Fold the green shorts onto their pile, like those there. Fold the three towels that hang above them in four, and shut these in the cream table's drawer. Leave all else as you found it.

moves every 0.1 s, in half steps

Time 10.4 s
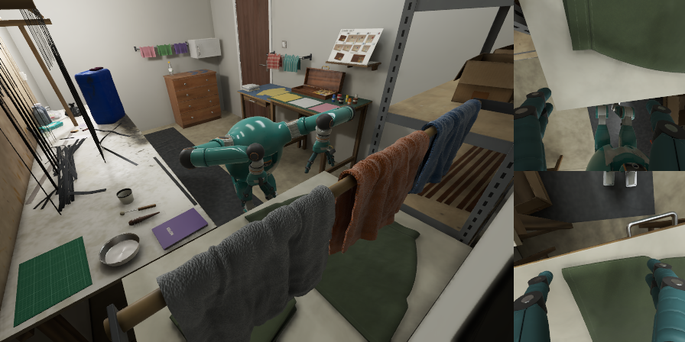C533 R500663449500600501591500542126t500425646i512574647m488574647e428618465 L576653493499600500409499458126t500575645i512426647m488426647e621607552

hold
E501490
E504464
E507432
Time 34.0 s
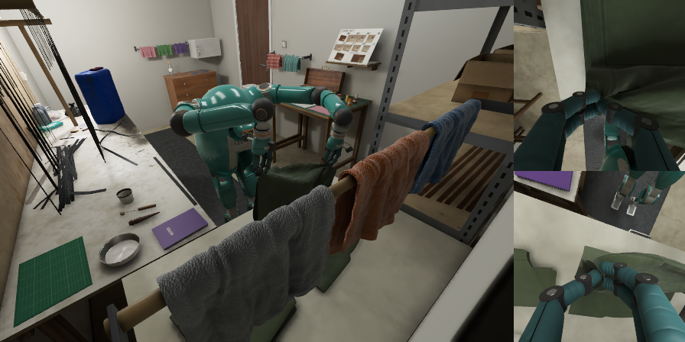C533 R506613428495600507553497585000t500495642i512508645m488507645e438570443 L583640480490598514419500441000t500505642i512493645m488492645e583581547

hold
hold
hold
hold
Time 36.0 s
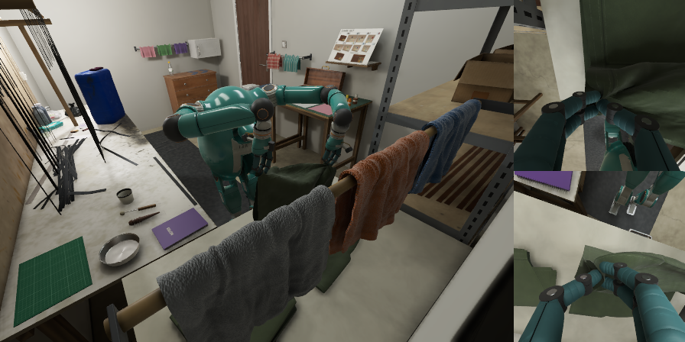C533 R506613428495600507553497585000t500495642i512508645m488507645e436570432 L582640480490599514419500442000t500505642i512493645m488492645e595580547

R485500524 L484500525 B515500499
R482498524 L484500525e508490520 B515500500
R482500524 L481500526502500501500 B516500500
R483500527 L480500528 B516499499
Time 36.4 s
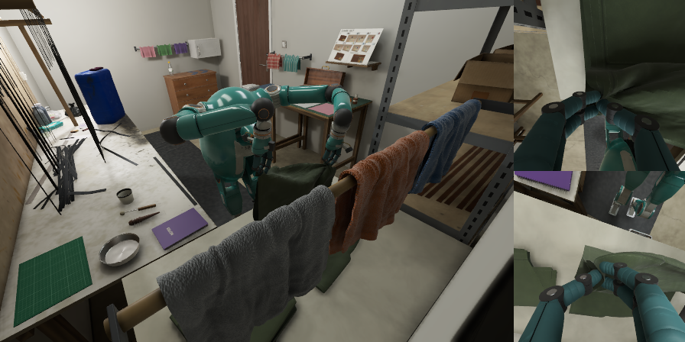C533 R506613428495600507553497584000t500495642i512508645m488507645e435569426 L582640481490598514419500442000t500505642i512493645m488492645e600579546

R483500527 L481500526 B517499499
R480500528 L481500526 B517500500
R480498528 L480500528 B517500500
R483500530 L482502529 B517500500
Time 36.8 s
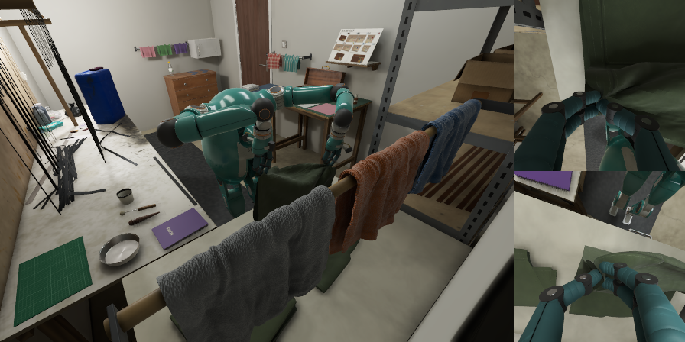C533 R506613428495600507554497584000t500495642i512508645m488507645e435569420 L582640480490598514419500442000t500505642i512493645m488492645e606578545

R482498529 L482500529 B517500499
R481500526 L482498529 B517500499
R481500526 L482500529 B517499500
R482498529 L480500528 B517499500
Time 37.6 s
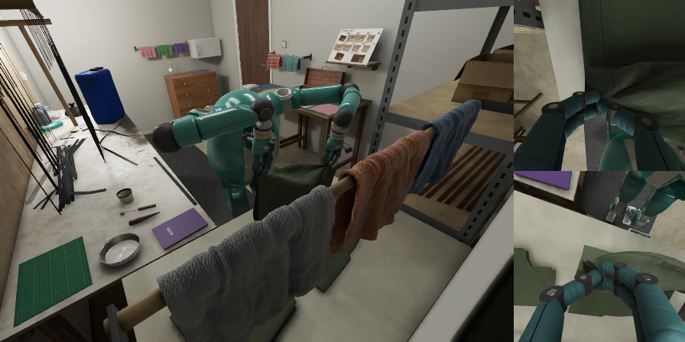C533 R505613428495600507553497585000t500495642i512508645m488507645e436568409 L582640480490598514419500442000t500505642i512493645m488492645e616577541

R484498523 L484500523 B514500500
R485498524e488490503 L485500524 B514499500
R486500522 L485500521 B513499499
R487500518 L486500520 B512500499
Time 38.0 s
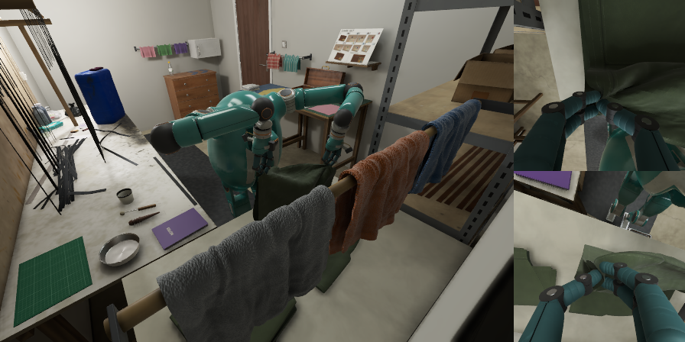C533 R505613428495600507553497584000t500495642i512508645m488507645e437566405 L582640480490598514418500442000t500505642i512493645m488492645e620576539

R487500518 L487500518 B511500500
R489498519 L490498517 B511500500
R488498516 L488500516 B510500500
R491500513 L490500515 B508500500
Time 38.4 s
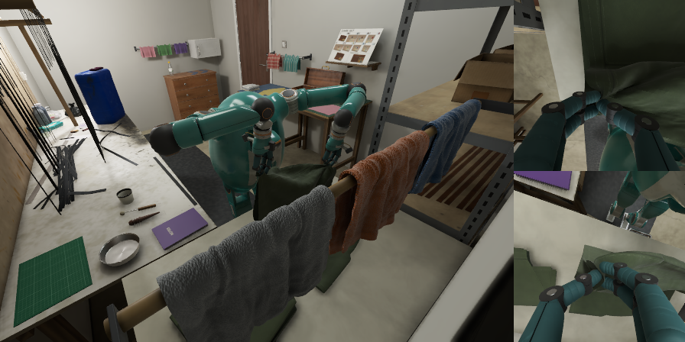C533 R505613428495600507554497584000t500495642i512508645m488507645e438566401 L582640480490598515418500442000t500505642i512493645m488492645e623576538

R492500511 L492500511 B507500500
R492500511 L493500510 B506500500
R494500508 L494500508 B505500500
R497500505 L495500507 B504500500
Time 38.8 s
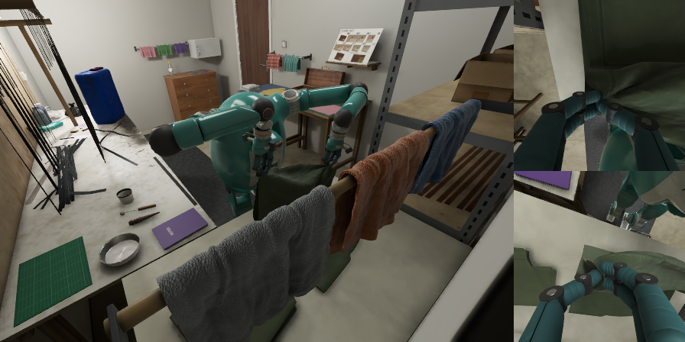C533 R506613428495600507553497584000t500495642i512508645m488507645e439566399 L583640480490598515418500442000t500505642i512493645m488492645e625576537

R497498505 L497498505 B503500499
L498500503
hold
hold
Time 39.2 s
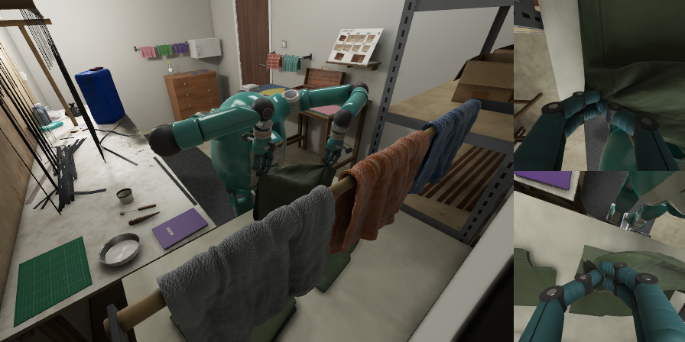C533 R505613428495600507554497584000t500495642i512508645m488507645e439566399 L582640480490598515418500442000t500505642i512493645m488492645e625576536

hold
R500500500
hold
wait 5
R505500493 L502500497500500497500
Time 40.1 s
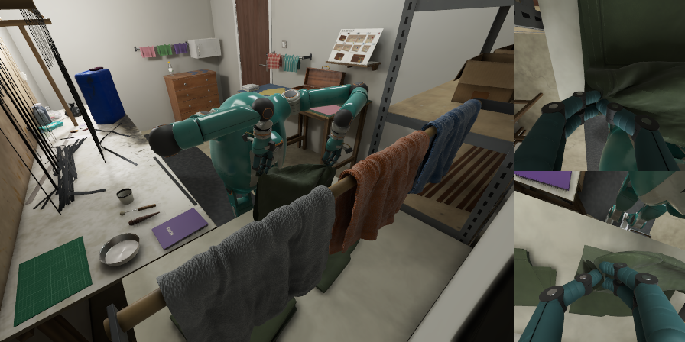C533 R505613428495600507554497584000t500495642i512508645m488507645e439566399 L582640480490598515418500442000t500505642i512493645m488492645e625576536

R509500487500502500500 L505500493
R517504476498504499500 L508500489500500493500
R525506464497504498500 L512500484499500487500
R535510451497506498500 L516502477499502484500
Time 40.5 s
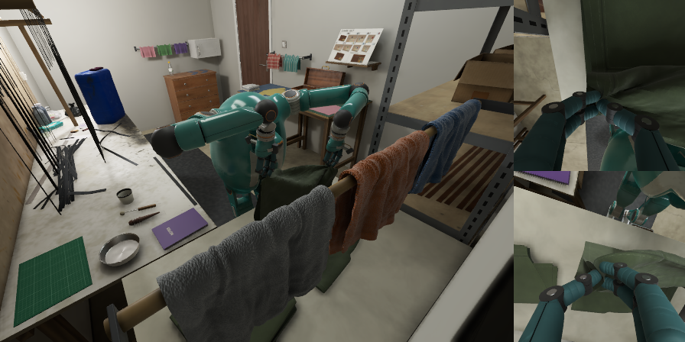C533 R509614423496600506555497583000t500495642i512508645m488507645e441567398 L584641477495599514418504442000t500505642i512493645m488492645e625576533

R541512443497506498500 L519504474498502482500
R544518438496508499500 L520508472499500480500
R544522438496508499500 L521508471498500479500
R542524441495508497500 L521510471498502479500
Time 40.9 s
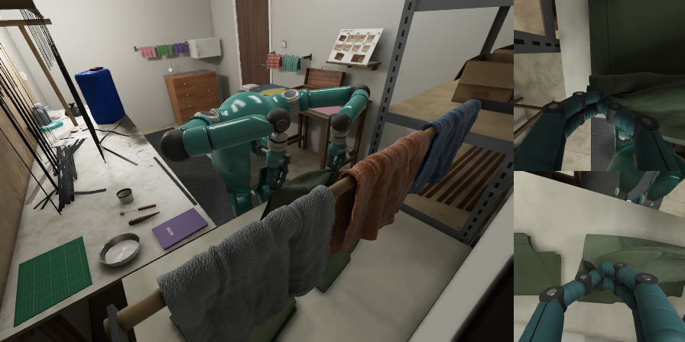C533 R519617410497600505560498580000t500495642i512508645m488507645e447570397 L589642472509599514420516443000t500505642i512493645m488492645e623576526

R541526443495508497500 L518510471498502479500
R539530445495508497500 L517512473498500479500
R538532446495508497500 L519514474498500479500
R537532448494508498500 L520514475499502480500
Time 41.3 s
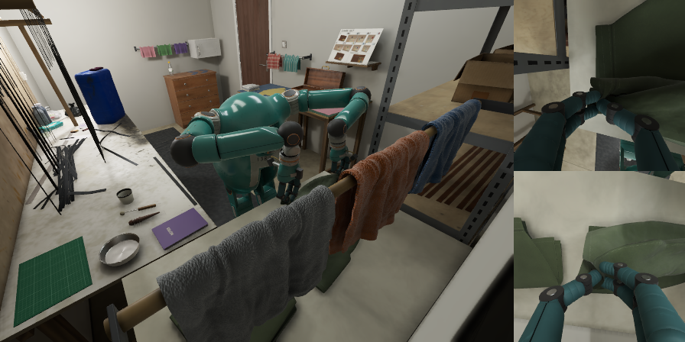C533 R527624398499600502565499576000t500495642i512508645m488507645e453574396 L593645465525596512422527443000t500505642i512493645m488492645e621577519

R536534449494508498500t500516491 L519516474499502480500
R534538453495506497500 L517518476500502483500
R532540454495506494500 L517520476499500487500
R533544457493508493500 L517524476499500492500
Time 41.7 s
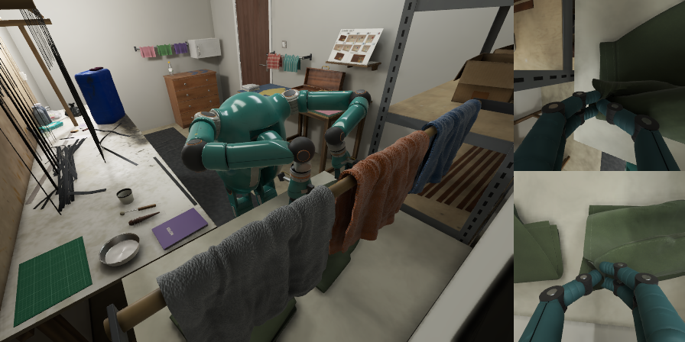C533 R535632387501600499568500573000t500495642i512508645m488507645e460578396 L597648460536592512426536444000t500505642i512493645m488492645e619579513

R530550458492508494500 L516528477499502492500
R530558458493506495500 L518532478499502492500
R530562458493506495500 L516534477499500492500
R528566461492508494500t500516491 L515538479499500492500
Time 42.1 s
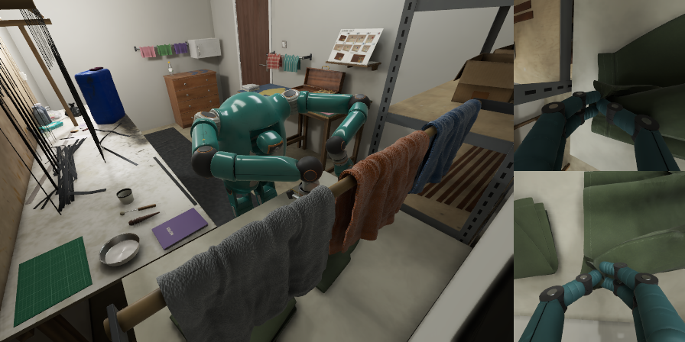C533 R542644378505600494572501569000t500495642i512508645m488507645e466585397 L601655455542590511428540444000t500505642i512494645m488492645e618583508

R525570461492508494500 L515540479499500492500
R523572465492508494500 L517542480499502492500
R523572467493506495500 L516542482499502492500
R520562472493506495500 L512538484499500492500
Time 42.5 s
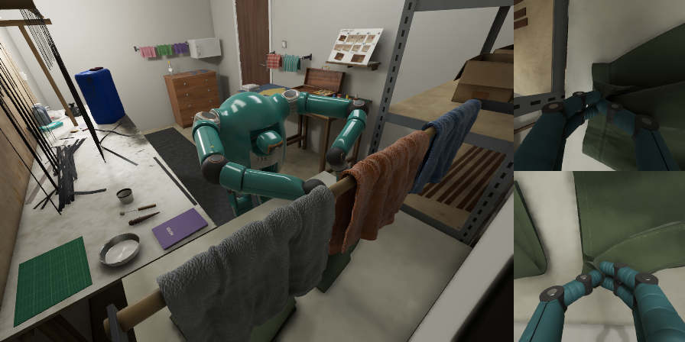C533 R548659370508599489576501565000t500495642i512508645m488507645e472593399 L604664450547588510430544444000t500505642i512494645m488492645e615589504

R515550479495504497500 L509530487499500494500
R508534486497504498500 L506520492501500496500
R503522492497502498500 L503512495500500497500
R502510497 L501506498
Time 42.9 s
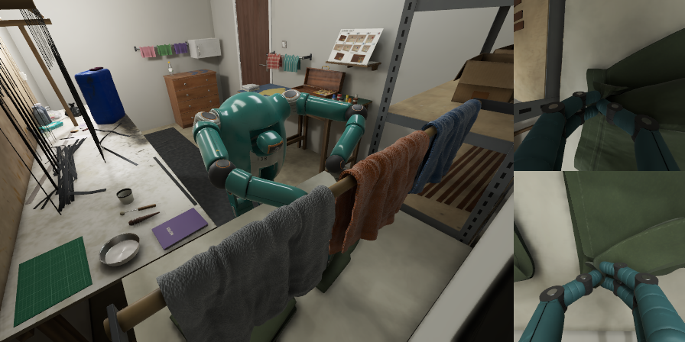C533 R550667367510599486578501563000t500495642i512508645m488507645e475598400 L606669448550586510432547444000t500505642i512494645m488492645e614592502

hold
hold
R498500499
E500502
E500518
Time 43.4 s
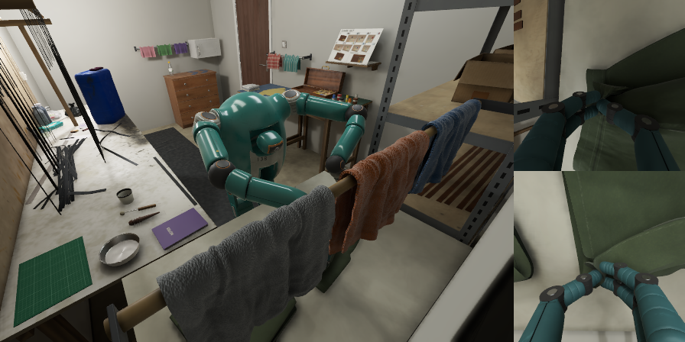C533 R550668367510598486578501563000t500495642i512508645m488507645e475598400 L606669448550586510432546443000t500505642i512494645m488492645e614592502

E500546
E500573
E500584
E500571
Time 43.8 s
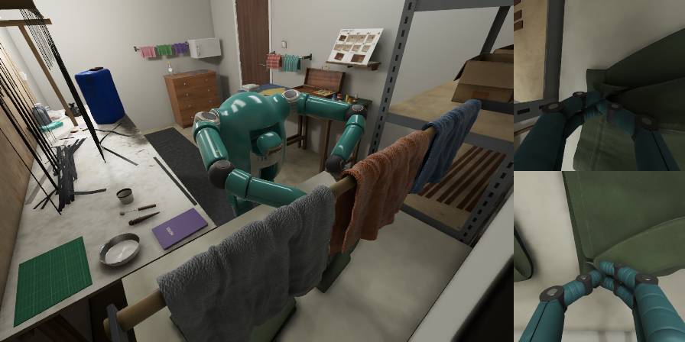C533 R550668367510598486578501563000t500495642i512508645m488507645e475598400 L606669448550586510432546443000t500505642i512494645m488492645e614592502

hold
hold
hold
hold
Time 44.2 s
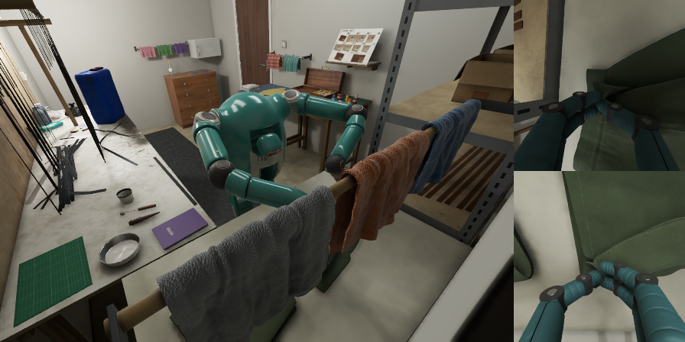C533 R550668367510598486578501563000t500495642i512508645m488507645e475598400 L606669448550586510432546443000t500505642i512494645m488492645e614592502

hold
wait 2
R501500498t500514493i500487494m500488495 Lt500485492i500513494
R502502497t500511495i500489496m500490496 Lt500492497i500507497m500508497
R503502495t500507497i500493497m500493497 L502502501t500503501i500498500m500499500
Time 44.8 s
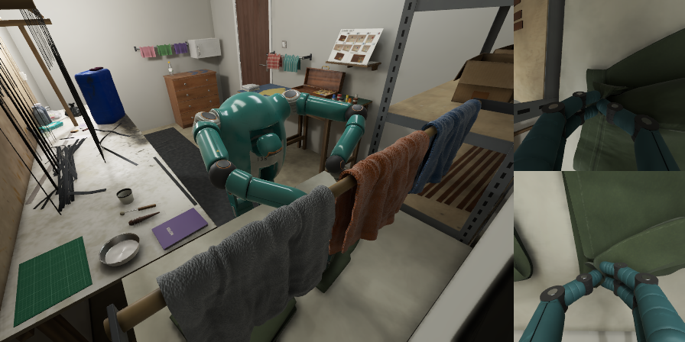C533 R551668367510598486578501563000t500495643i512508646m488508645e475598400 L606669448550586510432546443000t500505643i512493645m488491645e614592502

R502502494t500496501i500501500m500501500 Lt500511503i500492501m500494501
R502502494t500489503i500506501m500507501 L503502500t500513503i500490501m500492501
R502502494t500489503i500506501 L503502500t500512503
R503502495t500488502i500510501m500509501 Lt500507501i500494501m500494501
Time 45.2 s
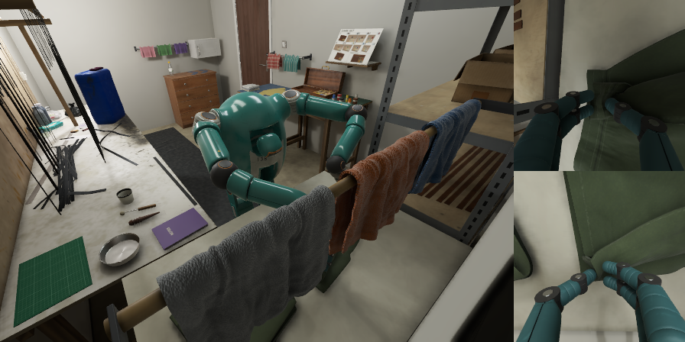C533 R551669365510598486578501563011t500486645i512513646m488514646e476598401 L607670448550586510432547443017t500518646i512484646m488484646e614592502

R502502497t500494501i500505501m500505501 Lt500504500i500495500m500495500
R502502497t500494500i500506500m500506500 L501500498t500503499i500496500m500496500
R500502497 Lt500503500i500496500m500496500
R500500497t500495500i500505500m500505500 Lt500504500i500496500m500496500
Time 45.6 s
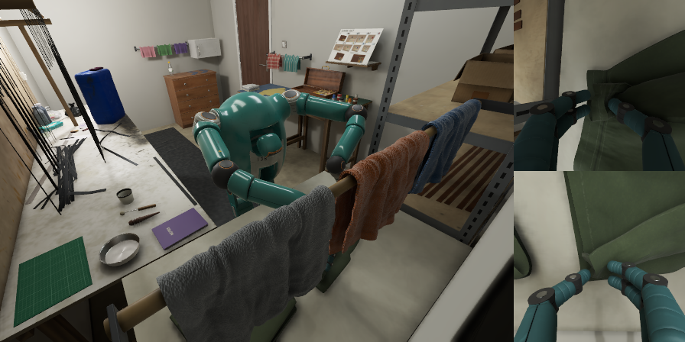C533 R551669364510598486578501563024t500479646i512520647m488520646e477599401 L607670448550586510432546443025t500522645i512479646m488479647e614592502

R497498498t500497500 L500498500t500504500i500496500m500495500
R496490499498500499500t500495500i500505500m500505500 L497488500496502502500t500505500i500496500e504486505
R494478501495500497500t500497500 L494476501495502504500t500504500i500496500m500496500
R493460500495500497500t500495500i500506500m500505500 L490462500494502505500t500504500i500495500m500496500
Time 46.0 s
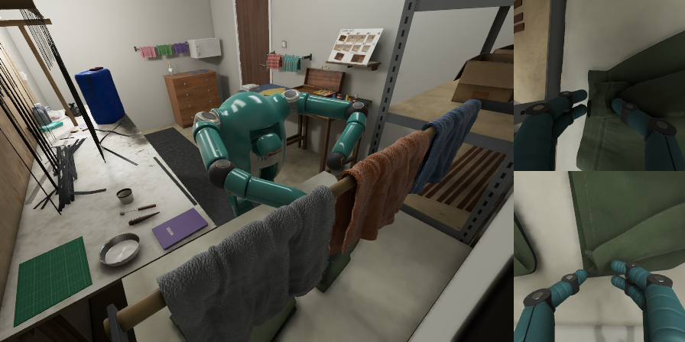C533 R550666364512598483578501563033t500474646i512524647m488525646e475597400 L606666448549587507430544443035t500527645i512475646m488475647e615590503

R492450501495500497500i500504500 L488448499494502505500t500504500m500496500
R490438503495500497500t500495500i500505500m500505500 L487436498495502504500t500505500i500495500m500495500
R488434504495500497500 L483432500495500504500m500496500
R489438502t500495500i500505500m500506500 L484436498495500504500t500504500i500495500m500495500
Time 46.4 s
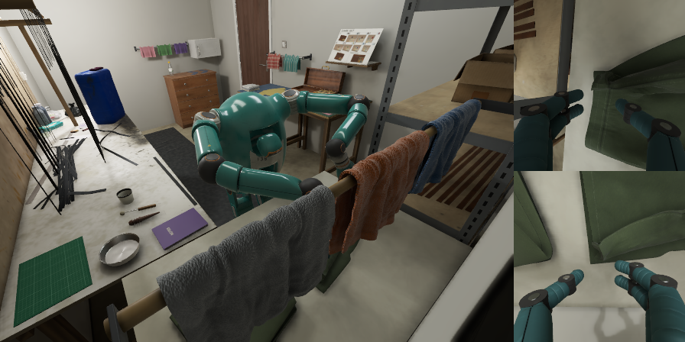C533 R548652365514597480578502563043t500469646i512530647m488529647e469591398 L603653448546589503429539442045t500531645i512470646m488470647e616583506

R490448503500500497500m500504500 L488448499498500503500t500504500i500496500m500496500
R495466504500500497500t500495500i500505500m500505500 L493466500499500502500t500505500i500495500m500495500
R497478500i500504500m500504500 L496478499499500502500
L497488500
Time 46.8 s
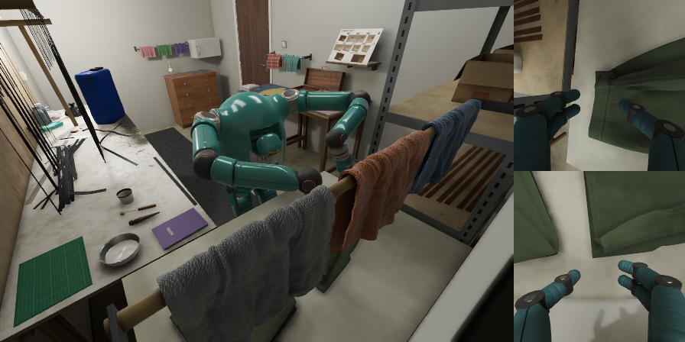C533 R547645365515597479578501563053t500464646i512534647m488534647e466587397 L601646448545589501428537442054t500536645i512465646m488465647e617578507

R500496500
hold
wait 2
R497500508 L494504498499500502500
R496502519 L488506496498500503500
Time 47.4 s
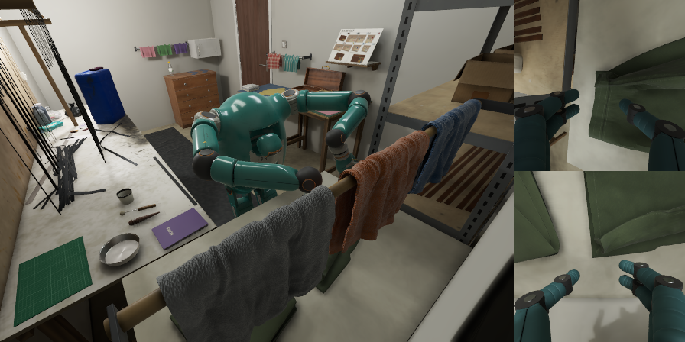C533 R547645366515597480578501563054t500464646i512535647m488535647e465586397 L601646448544590501428537441055t500537645i512465646m488465647e617578507

R493504537 L479510495498502506500
R490506552502500501500 L469516492496502509500
R489510568503500502500e485492497 L461522489494502513500
R487514577505500503500 L455528488492502514500
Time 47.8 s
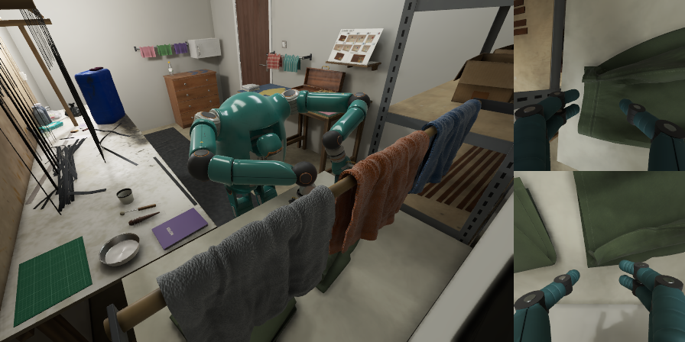C533 R545647377514597480578501563054t500464646i512535647m488535647e462586396 L594649446538592498425530441055t500537645i512465646m488465647e616581506

R487518577505500503500 L455532488493502517500
R489522573505500503500 L459532485493500517500
R493524561505500503500 L464532485491502516500
R497528549505500503500 L469532485491502516500
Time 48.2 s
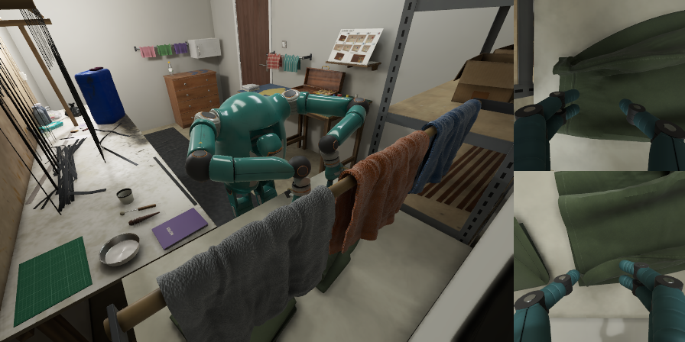C533 R542651392512598483578501563054t500464646i512535647m488535647e460587396 L585656443527596492421518441055t500537645i512465646m488465647e616586504

R502532536505502503500 L476534488492502514500
R507536525 L481536489494502513500
R508546516503502500500 L485540487495502511500
R508556513503504500500 L488544486494500508500
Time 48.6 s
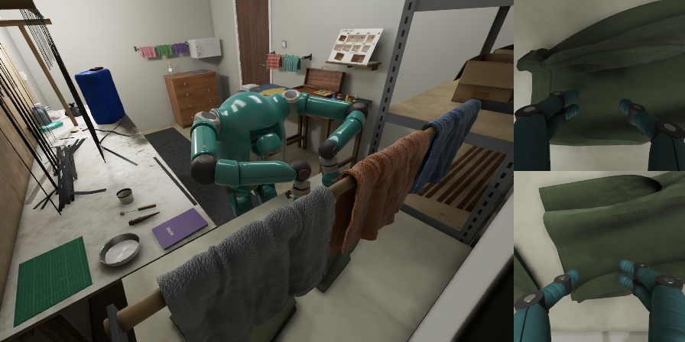C533 R543659398510598486579501562054t500464646i512535647m488535647e463591397 L580664440518598487420507441055t500537645i512465646m488465647e616592505

R507560510 L490544486495500507500
R507558510500504500500 L493540485497500505500
R504546505 L499530487497502505500
R503530502501502498500 L504520488497502505500
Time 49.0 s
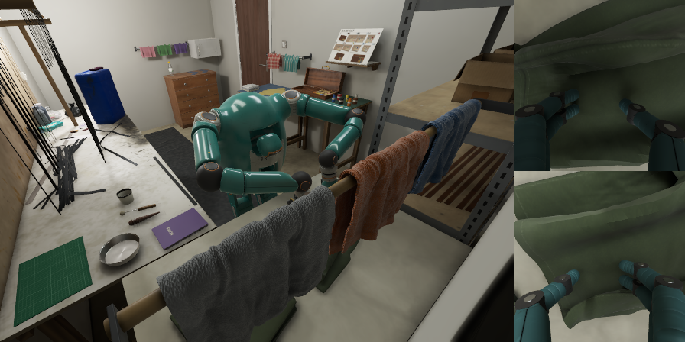C533 R544671400510599486580501560054t500464646i512535647m488535647e466598398 L578672437513598485419502441055t500537645i512465646m488465647e615598504

R507514493501502498500 L510508485
R513506482 L512504479
R521502471 L519502474
R528502461 L522500469
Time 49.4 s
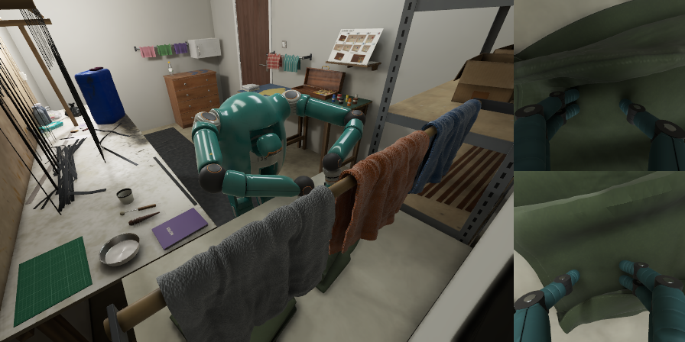C533 R547673397510599486581500559054t500464646i512535647m488535647e468600399 L581674432512598484419500441055t500537645i512465646m488465647e614599503

R532502454 L525500464
R535500451 L528500461
R535500451 L529500462
R534500453 L528500461
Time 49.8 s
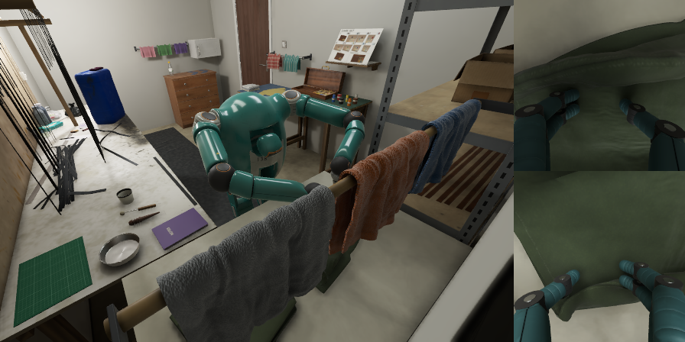C533 R555673386510599487581500559054t500464646i512535647m488535647e475601401 L587673424512598484419500441055t500537645i512465646m488465647e612599500

R531502456496500499500 L528502461497500498500
R531500456492500497500 L529500459495500497500
R534500453493500495500 L532498459495500497500
R535500451493500495500 L534498456495500497500
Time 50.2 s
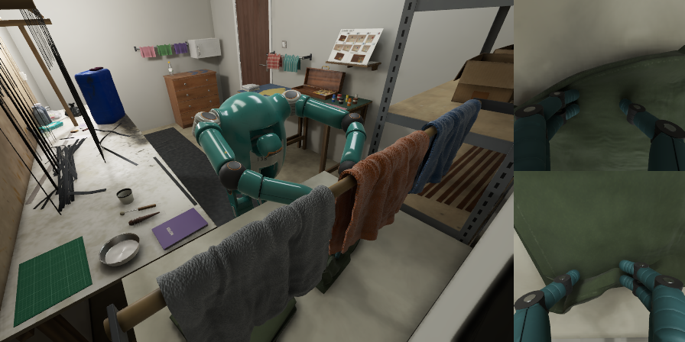C533 R562674376512598483581500559055t500464646i512535647m488536647e484602405 L594674416514597482419500441055t500537645i512465646m488465647e608600496

R534500453492500494500 L534500453493500495500
R532498454492500494500 L532498454493500495500
R528498461492500494500 L528498461493500495500
R521498471492500494500 L523498467493500495500
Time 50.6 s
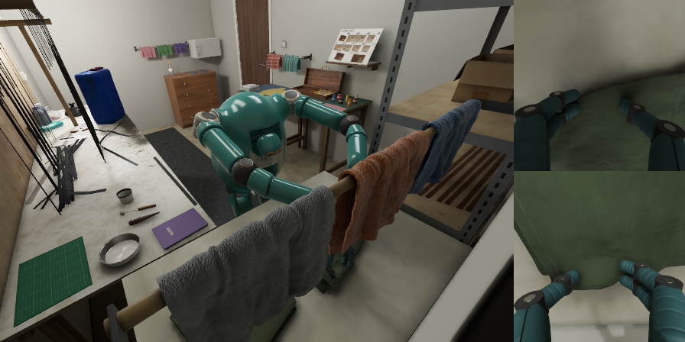C533 R569673367516596478581500559055t500464646i512535647m488536647e493603410 L600673406516596478419500441055t500537645i512465646m488465647e604600491

R511498481493500495500 L517496476493500495500
R504492491493500495500 L510492483495500497500
R501482498493500495500 L505482489495500497500
R497470500495500497500 L503470490495500497500
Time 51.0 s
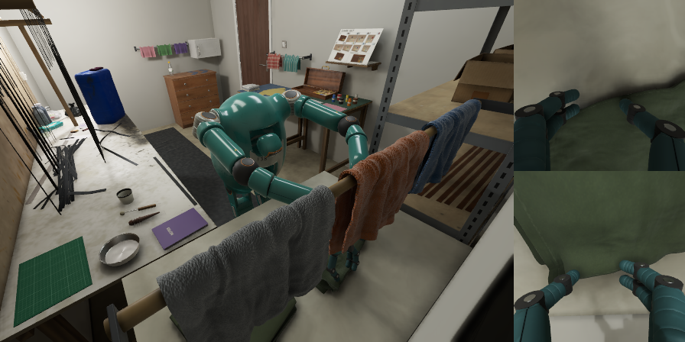C533 R571671364519595474581500559055t500464646i512535647m488536647e492602409 L603672402519595474419500441055t500537645i512465646m488465647e603600489

R494458501495500497500 L500458490495500497500
R492454504495500497500 L497454490495500497500
R492456504497500498500 L495456494
R494462505497500498500 L496462495497500498500
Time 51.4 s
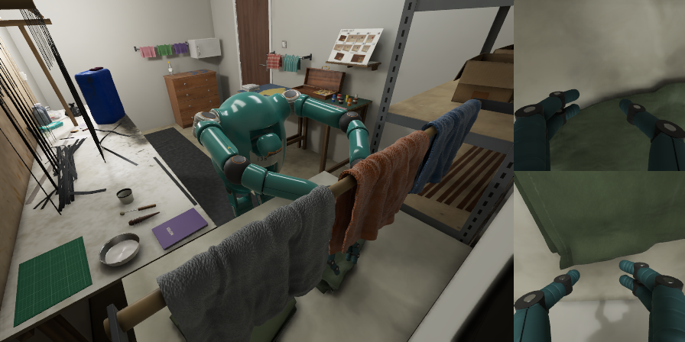C533 R569662365521593471581500559055t500464646i512535647m488536647e486597405 L603662400521593471419500441055t500537645i512465646m488465647e604595489

R495472504 L497474498
R496484502 L498484499
R499492502
hold
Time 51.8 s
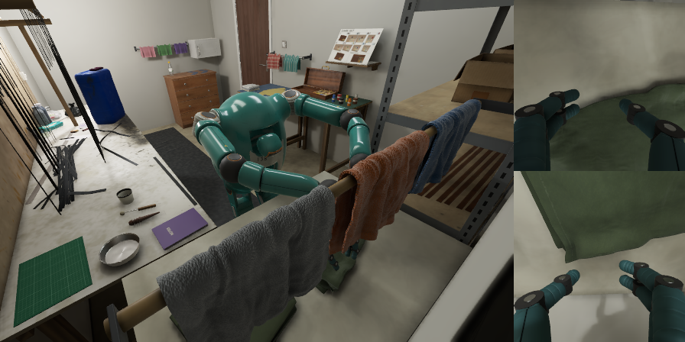C533 R568658365522593470581500559055t500464646i512535647m488536647e484594404 L602658399522593470419500441055t500537645i512465646m488465647e604593490

L500500500
hold
B501500500
R500500500 B509499501
B522497502
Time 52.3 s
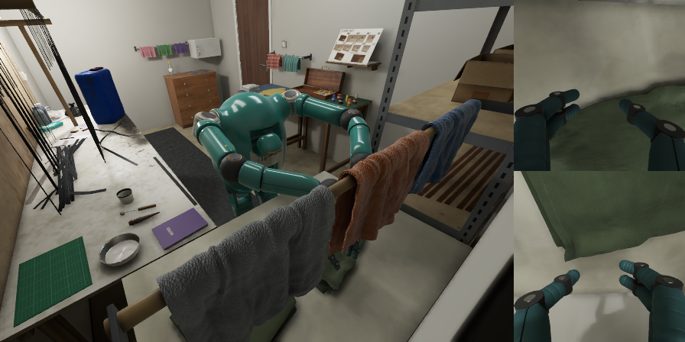C533 R569657364522593470581500559055t500464646i512535647m488536647e485594402 L603657398522593470419500441055t500537645i512465646m488465647e605593489

B531495503
B529495502
B516497501
hold
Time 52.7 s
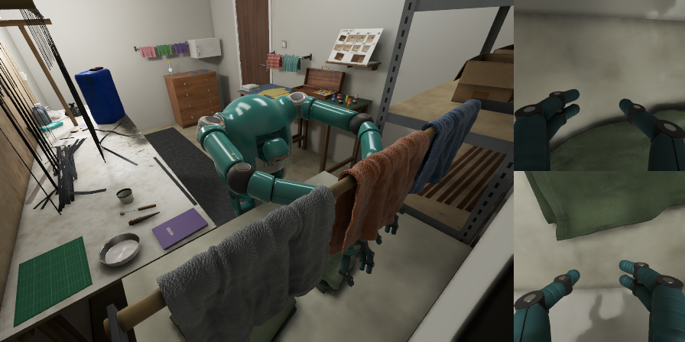C533 R575659353522593471580500559055t500464646i512535647m488536647e490595392 L609659388522593471419500441055t500537645i512465646m488465647e610593479

hold
hold
hold
L502506494
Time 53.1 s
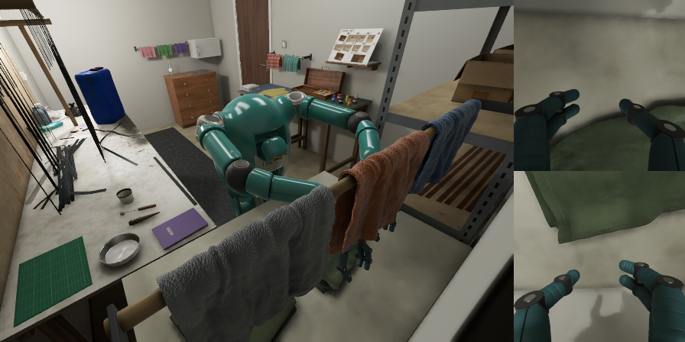C533 R575658355522593470580500559055t500464646i512535647m488536647e490594393 L609659389522593470419500441055t500537645i512465646m488465647e610593480

hold
hold
hold
hold
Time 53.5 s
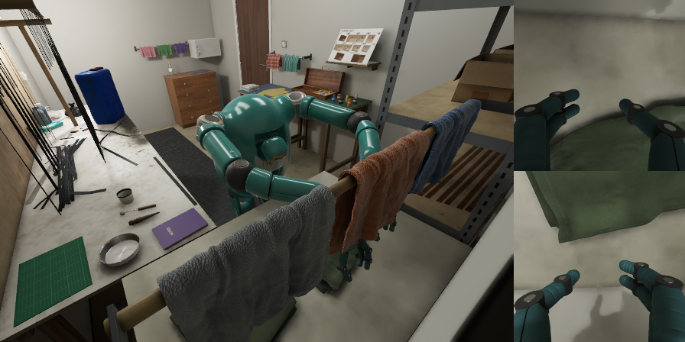C533 R575658355522593470580500559055t500464646i512535647m488536647e490594393 L608658389522593470419500441055t500537645i512465646m488465647e610593480

R495500504 L500500500
R488494513502500501500t500499500i500501500 L499498502502500501500
R474492526503498502500 L496498505
R463492537505498504500 L493500507503500502500
